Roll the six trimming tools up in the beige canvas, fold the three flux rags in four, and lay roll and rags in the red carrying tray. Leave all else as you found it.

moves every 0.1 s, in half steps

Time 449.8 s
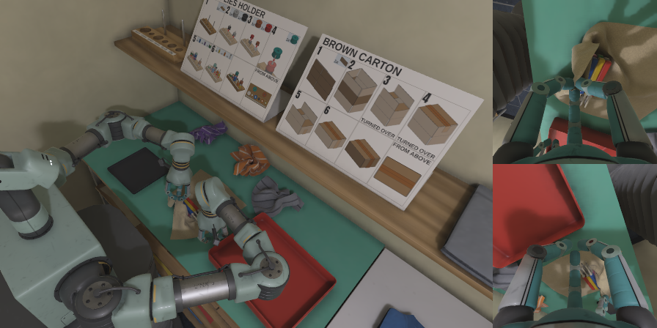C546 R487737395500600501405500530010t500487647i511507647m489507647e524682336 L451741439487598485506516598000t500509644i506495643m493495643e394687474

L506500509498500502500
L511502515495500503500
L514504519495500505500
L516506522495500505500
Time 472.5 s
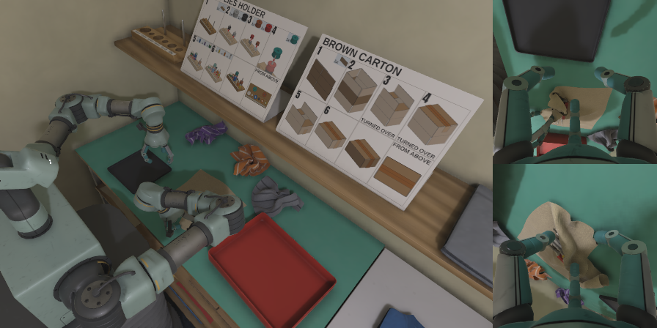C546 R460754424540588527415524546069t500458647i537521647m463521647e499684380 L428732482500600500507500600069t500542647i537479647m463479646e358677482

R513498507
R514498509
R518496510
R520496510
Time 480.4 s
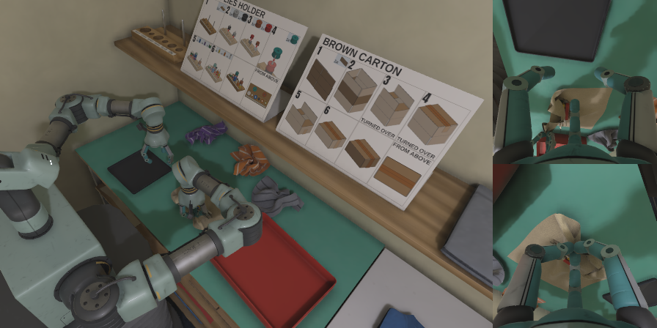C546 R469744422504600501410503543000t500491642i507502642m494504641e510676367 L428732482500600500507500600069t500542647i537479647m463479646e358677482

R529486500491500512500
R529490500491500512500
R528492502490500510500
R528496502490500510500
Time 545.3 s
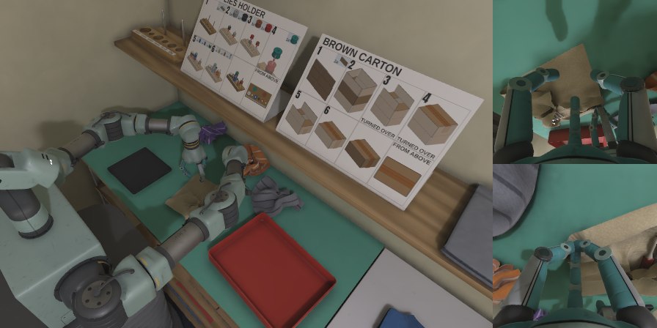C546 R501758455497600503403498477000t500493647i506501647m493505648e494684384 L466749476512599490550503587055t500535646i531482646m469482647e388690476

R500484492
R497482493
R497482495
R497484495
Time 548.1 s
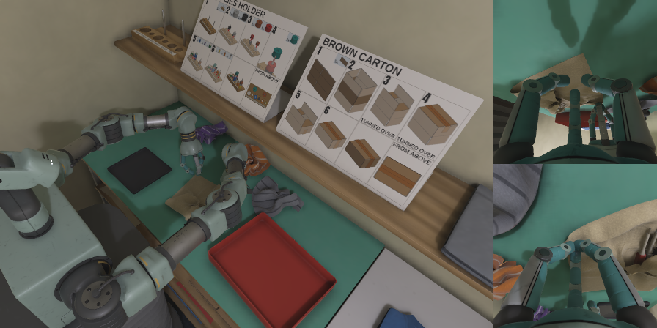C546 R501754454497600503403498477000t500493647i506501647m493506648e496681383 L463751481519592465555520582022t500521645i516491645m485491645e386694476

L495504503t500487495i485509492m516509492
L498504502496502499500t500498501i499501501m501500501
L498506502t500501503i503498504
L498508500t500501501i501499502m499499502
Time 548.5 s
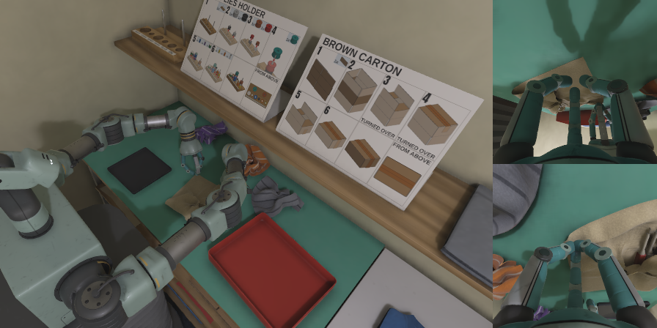C546 R501754454497600503403498477000t500493647i506501647m493506648e496681382 L463752482519591463555521580015t500517646i513493645m488493645e386695476

L498510500t500488495i486508492m515509492
L498510498t500499500i500500501m499500500
L498512498t500496499i496502498m504502498
L498512498t500503503i505496504m494496504
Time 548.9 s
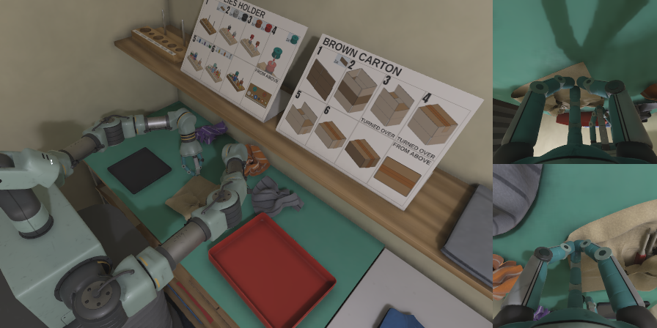C546 R501754454497600503403498477000t500493647i506501647m493506648e496681382 L463754482519591463556521580003t500511644i508496643m493496643e387696475

L498512498t500499500i497501499m503501500
L498512498t500503502i504497503m495497503
L498512498i503498502
L499510496
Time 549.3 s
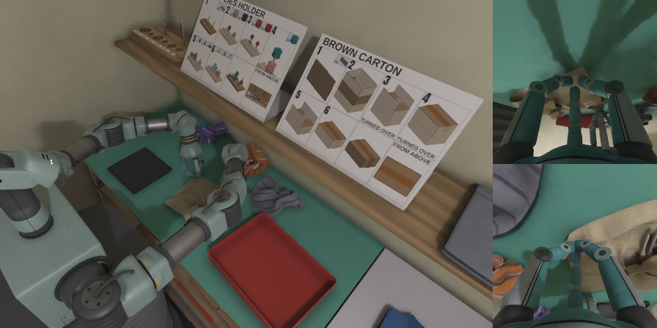C546 R501754454497600503403498477000t500493647i506501647m493506648e496681382 L463757483519591463556521580010t500514646i511494646m489493646e387697475

L499508496
L499506496
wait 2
L499500494t500501501
L502500490
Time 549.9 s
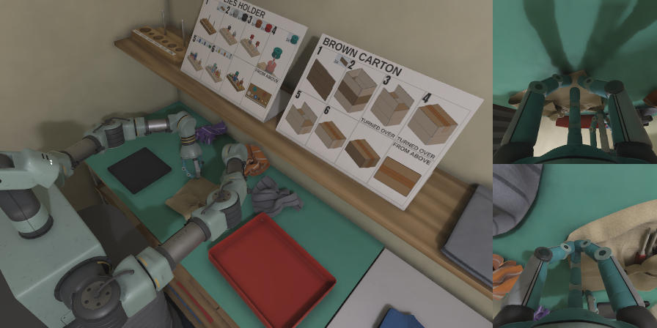C546 R501754454497600503403498477000t500493647i506501647m493506648e496681383 L463758482519591463556521580011t500513646i512493646m488493646e387698475

L506500483
L509500477t500501501
L510500473
L510500473
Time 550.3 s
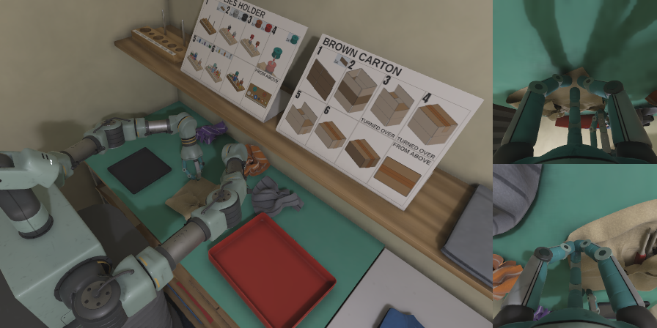C546 R501754454497600503403498477000t500493647i506501647m493506648e496681383 L464758480519591463555521581011t500513646i512493646m488493646e387698475

L510500473t500502501
L509500475
L509502477
L508502481t500503501
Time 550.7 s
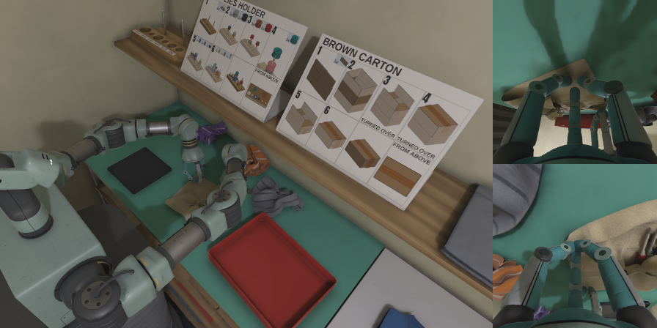C546 R501754454497600503403498477000t500493647i506501647m493506648e496681383 L465758478519591463555521581011t500513646i512493646m488493646e388698474

hold
Lt500503502
Lt500503502
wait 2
R499496496 L502496492t500504502i501500500
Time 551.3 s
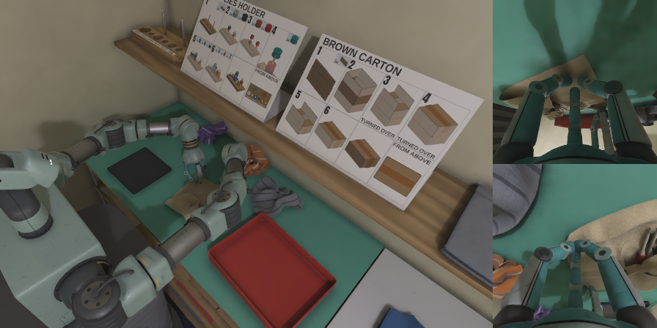C546 R501754454497600503403498477000t500493647i506501647m493506648e496681383 L466758476519591463555521581011t500513646i512493646m488493646e388699474

R499492494 L502490492t500506502i502499500m499499500
R497488493 L501482494
R498484491 L502476498t500506501i502499500m498499500
R496482491 L502474500t500501499
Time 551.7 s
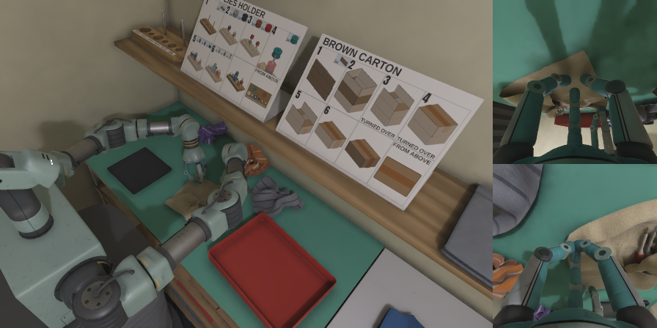C546 R501753454497600503403498477000t500493647i506501647m493506648e497680382 L467756476519591463556521580017t500519648i514492646m487492646e388698474

R496480489 L504476501500498500500i502499500m497499500
R496480489504500503500 L509478498500494500500i502499500
R497482487507500506500 L513482495500490500500t500501499i503498500m497498500
R497482487510500510500 L520484490502486500500
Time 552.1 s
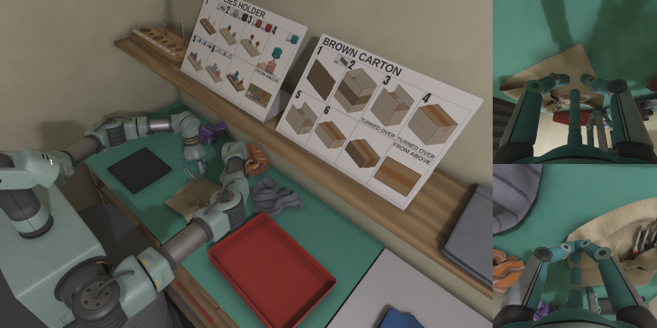C546 R501750453496600505403497477000t500493647i506501647m493506648e499678380 L468753476520591463553521582021t500519647i516491646m484491646e389696474

R497482485514500513500 L528486485502480500500t500503499i503498500m497498500
R497480485519500518500 L534486483502474500500t500502500
R497482483522500521500 L541488480502470502500t500503500i503498500m497499500
R495482483525500526500 L546490477502466502500i502499500
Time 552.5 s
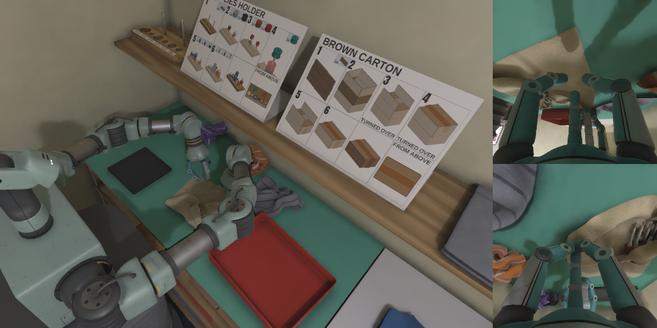C546 R500748451487598514403491477000t500493647i506501647m493506648e506679373 L473751474524591467542521588027t500522646i519489646m481489646e391696474

R497484483527500528500 L548490473504464503500t500502500i502499500m498499500
R497484485525500526500 L546492475502466500500
R499486487520500521500 L537494479502470500500
R498490491514500513500 L523496486
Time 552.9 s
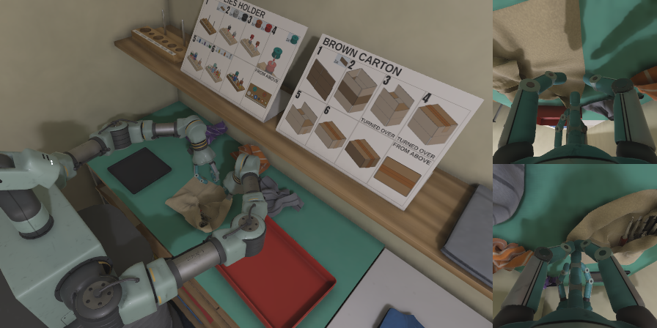C546 R499746449474593527405481475000t500494647i507501648m494506648e513683363 L481750471529592473525520595031t500523646i520488646m479488646e394697472

hold
hold
hold
hold
hold
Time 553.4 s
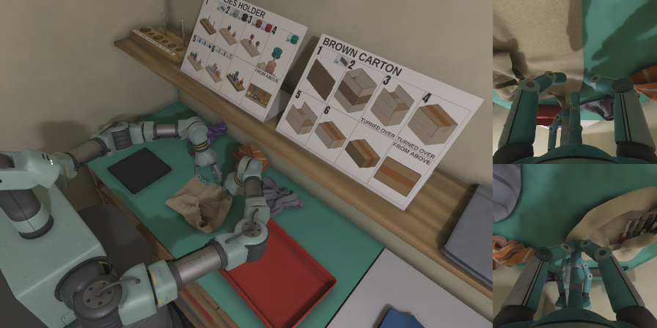C546 R499745449471591530406479474000t500494647i507501648m494506648e514685361 L482750470530592474521520596031t500523646i521488646m479488646e395698472

hold
L496498499
hold
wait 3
R499496496 L500496498496498499500
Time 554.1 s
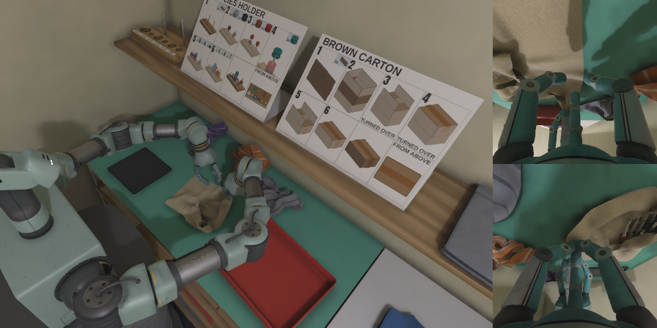C546 R499745449471591530406479474000t500494647i507501648m494506648e514685361 L482750470530592474521520596031t500523646i521488646m479488646e395698472

R501494494 L504498499489498496500
R504492491 L509498498481498494500
R504492489 L513500497475498493500
R505490487 L515500497475498493500t500497499i495503498m505502498
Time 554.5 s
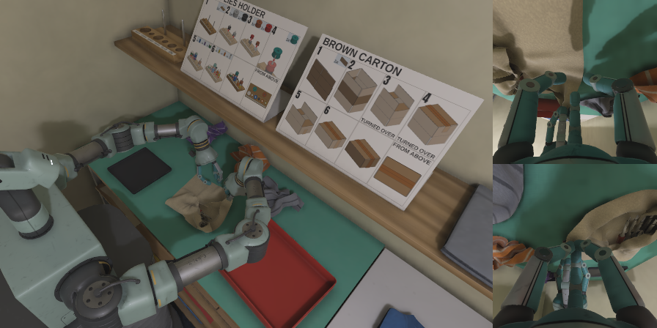C546 R500745448471591530406479474000t500494647i507501648m494506648e514684360 L484750470533588465520529593031t500523646i520488646m479488646e396699471

R505490487 L516502493477500493500t500501500i500501500m500499500
R505492487 L516502491483500494500t500498499i497502499m503502499
R502492488 L515502489t500501501i502499501m498499501
R502494490 L515502487
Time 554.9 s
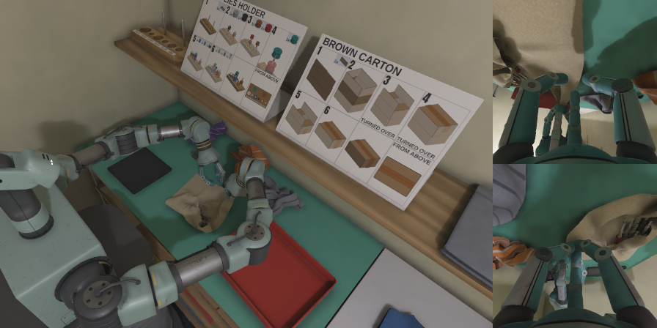C546 R501744446471591530406479474000t500494647i507501648m494506648e515684358 L487751469535583457521538590028t500523646i519489646m481489646e400701469

R502494490 L515504489
R502494492 L517506487
R502494492 L517510485
R502494492 L518512483
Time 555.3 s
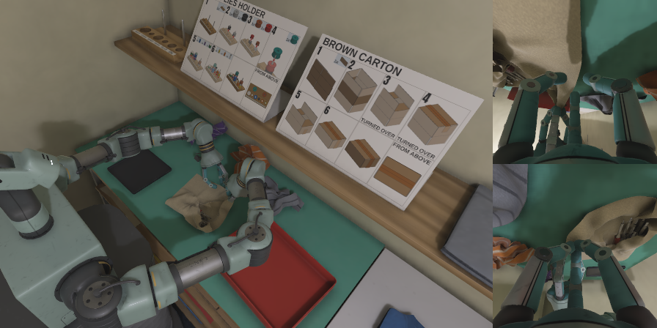C546 R501743445471591530406479474000t500494647i507501648m494506648e516683357 L490753467535583457521538590030t500523647i520489646m480488646e403701467

L518512483
R499494494 L516510483
L511508486
L506506491
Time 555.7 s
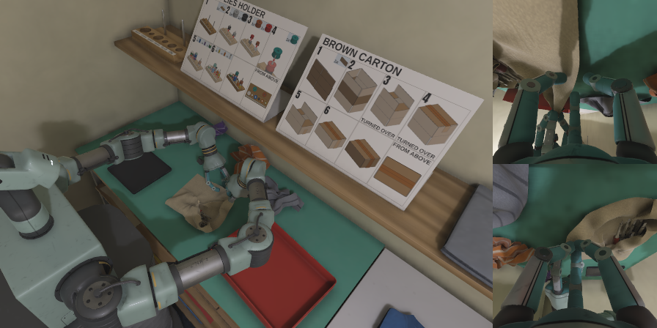C546 R502743445471591530406479474000t500494647i507501648m494506648e516683356 L493755465535583457521538590030t500523647i520489646m480488646e405702465

hold
L499498496
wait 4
R498498500 L496496497
hold
hold
hold
